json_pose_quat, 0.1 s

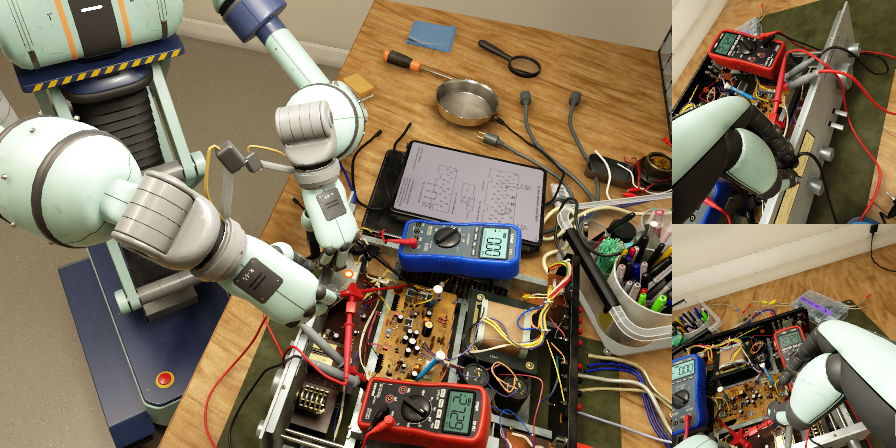R 714 93 313, -32 59 -74, 94 28 -19, 12, tips 15 28 124, 15 65 125, 6 43 74, -10 40 66. L 577 173 153, -18 1 -98, -98 -7 18, 2, tips 16 -36 124, 23 -51 125, 7 -56 125, -10 -43 56. Camera 1066 -112 879, -55 35 -75, 49 87 5
{"right": {"position": [0.714, 0.093, 0.313], "rotation": [0.331, -0.584, -0.728, -0.137], "gripper": 0.012, "thumb": [0.015, 0.028, 0.124], "index": [0.015, 0.065, 0.125], "middle": [0.006, 0.043, 0.074], "ring": [-0.010, 0.040, 0.066]}, "left": {"position": [0.577, 0.173, 0.153], "rotation": [0.059, 0.726, -0.681, -0.071], "gripper": 0.002, "thumb": [0.016, -0.036, 0.124], "index": [0.023, -0.051, 0.125], "middle": [0.007, -0.056, 0.125], "ring": [-0.010, -0.043, 0.056]}}

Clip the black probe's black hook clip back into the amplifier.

{"right": {"gripper": 0.011, "thumb": [0.015, 0.027, 0.124]}, "left": {"position": [0.578, 0.174, 0.153], "rotation": [0.062, 0.723, -0.683, -0.080], "gripper": 0.000, "thumb": [0.016, -0.050, 0.119], "index": [0.022, -0.048, 0.124], "middle": [0.006, -0.048, 0.121], "ring": [-0.010, -0.043, 0.055]}}
